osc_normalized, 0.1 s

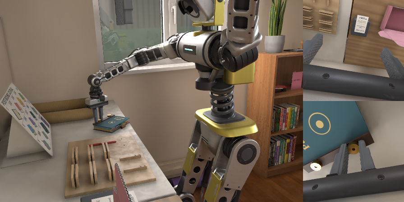R 452 -421 48, 0 0 -100, 86 51 0, 21. L 391 266 527, 0 0 -100, 0 100 0, 110. Base. Camera 494 909 504, -24 -93 -27, -97 26 -4

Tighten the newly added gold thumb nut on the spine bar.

[0.000, 0.000, 0.000, 0.000, 0.000, -0.365, 1.00, 0.000, 0.000, 0.000, 0.000, 0.000, 0.000, -1.00, 0.000, 0.000, 0.000]
